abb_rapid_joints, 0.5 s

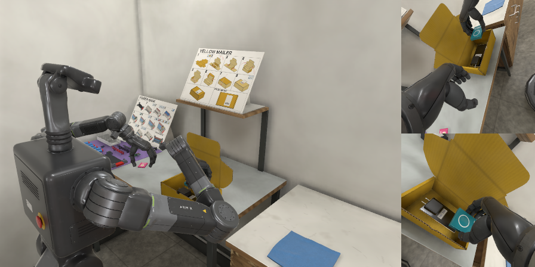R joints 63 23 -56 114 34 -102 59, 480 -53 129, 3 0 -100, 100 9 3, 51, tips 16 12 125, 21 78 126, 4 77 126, -12 77 122, -28 83 109. L joints 67 67 -55 126 81 -69 12, 399 202 151, 0 0 -100, -71 71 0, 56, tips 15 -11 124, 21 -82 125, 3 -83 126, -12 -82 121, -28 -84 109. Torso joints 294. Base. Camera -251 -802 720, 67 66 -34, 70 -71 0
T_ROB_R: MoveAbsJ [62.9,23.3,-56.4,114.0,33.6,-101.9,59.0], vmax, fine, tool0;
T_ROB_R: g_MoveTo 50.6;
T_ROB_R: Set_thumb [15.6,11.9,124.6];
T_ROB_R: Set_index [21.4,77.6,125.5];
T_ROB_R: Set_middle [4.3,77.2,125.5];
T_ROB_R: Set_ring [-12.1,77.0,121.6];
T_ROB_R: Set_little [-27.6,82.5,109.1];
T_ROB_L: MoveAbsJ [66.7,66.8,-55.3,126.4,81.1,-68.6,11.8], vmax, fine, tool0;
T_ROB_L: g_MoveTo 56.2;
T_ROB_L: Set_thumb [14.8,-11.1,124.4];
T_ROB_L: Set_index [21.1,-81.8,125.3];
T_ROB_L: Set_middle [3.5,-82.6,125.7];
T_ROB_L: Set_ring [-12.2,-82.4,121.4];
T_ROB_L: Set_little [-27.8,-84.4,109.3];
Set_torso [294.2];
Set_base [0.0,0.0,0.0];

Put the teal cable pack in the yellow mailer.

T_ROB_R: MoveAbsJ [62.1,18.0,-59.6,109.9,27.9,-104.0,64.6], vmax, fine, tool0;
T_ROB_R: g_MoveTo 35.9;
T_ROB_R: Set_thumb [16.0,29.7,122.3];
T_ROB_R: Set_index [21.1,69.2,124.5];
T_ROB_R: Set_middle [4.5,71.1,124.3];
T_ROB_R: Set_ring [-12.7,74.5,121.7];
T_ROB_L: MoveAbsJ [66.7,66.8,-55.3,126.5,81.1,-68.6,11.9], vmax, fine, tool0;
T_ROB_L: g_MoveTo 56.0;
T_ROB_L: Set_thumb [14.8,-11.3,124.3];
T_ROB_L: Set_index [21.1,-82.0,125.3];
T_ROB_L: Set_middle [3.5,-82.2,125.7];
T_ROB_L: Set_ring [-12.1,-83.1,121.4];
T_ROB_L: Set_little [-27.7,-84.6,109.3];
Set_base [-0.1,0.0,0.0];
